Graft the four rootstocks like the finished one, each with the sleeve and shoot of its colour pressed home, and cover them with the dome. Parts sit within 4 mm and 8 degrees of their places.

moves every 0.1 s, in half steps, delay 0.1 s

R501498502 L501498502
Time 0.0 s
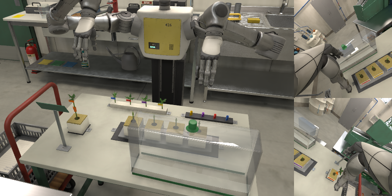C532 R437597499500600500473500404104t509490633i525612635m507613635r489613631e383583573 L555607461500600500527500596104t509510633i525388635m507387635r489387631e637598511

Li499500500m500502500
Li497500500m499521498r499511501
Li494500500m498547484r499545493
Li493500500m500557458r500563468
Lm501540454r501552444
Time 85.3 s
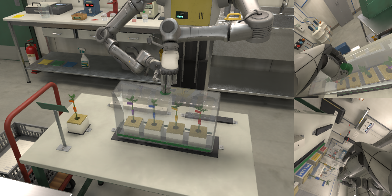C532 R517645521491513401599494490010t517532623i518569624m507547580r489543571e434620628 L518623465500600500505500600019t515469634i526433636m507435635r489453560e609569489

Lt498474491
L504496500500498500500t498475491i496517494m500509496
L504498498500496500500t498475491
L504500498t498474491
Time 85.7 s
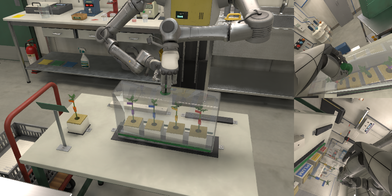C532 R517645521491513401599494490010t517532623i518569624m507547580r489543571e434620628 L518623465501600500504500600018t515469634i526433636m507436635r489453560e609570489

Lt498474491
L503502501t498474491
L503504501t498474491
L504508503t498474491
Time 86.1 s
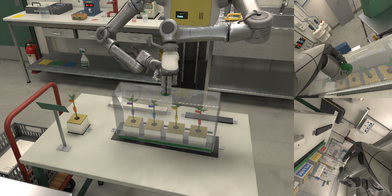C532 R517645521491513401599494490010t517532623i518569624m507547580r489543571e434620628 L518624464500600500503500600018t515469634i525433636m507436635r489453560e609570489

L504512503t497474491
L503516501t497474491
L502518499t497474491i498516494m500508497
L502514499t497474491
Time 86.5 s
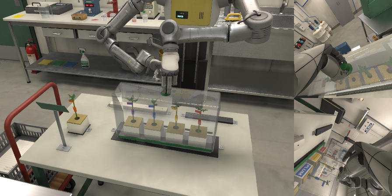C532 R517645521491513401599494490010t517532623i518569624m507547580r489543571e434620628 L518626464501600500503500600018t515469634i525434636m507436635r489453560e609572489

Lt497474491
Lt497474491
Lt497474491
L503502501t498479493i497513495m500507497
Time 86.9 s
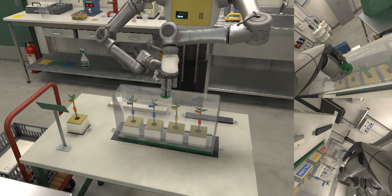C532 R517645521491513401599494490010t517532623i518569624m507547580r489543571e434620628 L518626464500600500503500600018t515469634i527434636m507436635r489453560e609572489

Lt499492498i499505499m500503499
L503500501t500501500i500499500m500499500
hold
L503498501i500499500m500498500
L503496501t500499500i500499500
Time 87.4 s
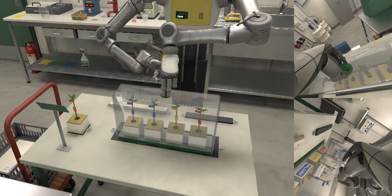C532 R517645521491513401599494490010t517532623i518569624m507547580r489543571e434620628 L518627464501600500503499600022t515472634i527433636m507434635r489453560e609572489

L503492501t500501500i500497500m500497500e499490498
L504480503t499505499i500492499m500492500r500501503
L504464503t499508500i499490500m500489501r500501505
L504436503t498511500i499489500m500488501r500501506
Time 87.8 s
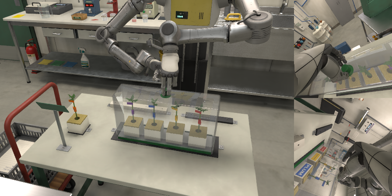C532 R517645521491513401599494490010t517532623i518569624m507547580r489543571e434620628 L518623464500600500503500600035t514477634i527425635m507427635r489454563e609569489

L505410504t498510500i499489500m500488500r500501506
L523404522t499505500r500502505e516448492
L545418542t500501500r500502504e532452492
L566444562t500498500e555454494
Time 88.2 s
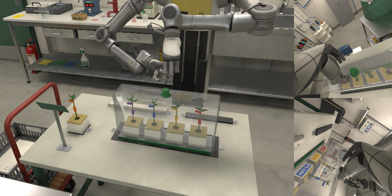C532 R517645521491513401599494490010t517532623i518569624m507547580r489543571e434620628 L522606468500600500503500600055t513486634i526415635m507415635r489456570e613560487

L579470574e563450496
L582486579e561436500
L578492577e557436502
L563494560e543442505
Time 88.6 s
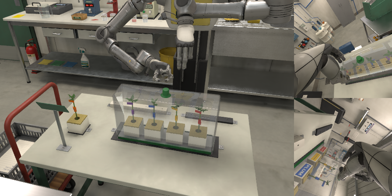C532 R517645521491513401599494490010t517532623i518569624m507547580r489543571e434619628 L537601483499600499503501600054t513484634i526414635m507415635r489457571e625548487

L544496540e525464505
L523498522e513484502
Le501496502
hold
